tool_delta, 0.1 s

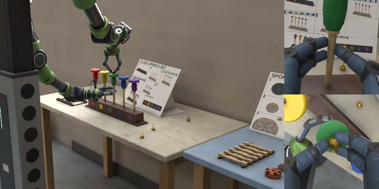R -167 475 2269, 3 100 0, 100 -3 -4, 8, tips 0 -12 144, 12 13 145, -12 12 145. L -169 595 2263, 82 0 57, 57 0 -82, 6, tips 0 11 145, 12 -12 146, -12 -12 147. Base. Camera 740, 0 26 96, 100 0 0

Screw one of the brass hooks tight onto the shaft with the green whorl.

R501500500500497569492t500505498i500494498m500496499 L500502500519500501494t500487495i500510496m500511495 B500500500
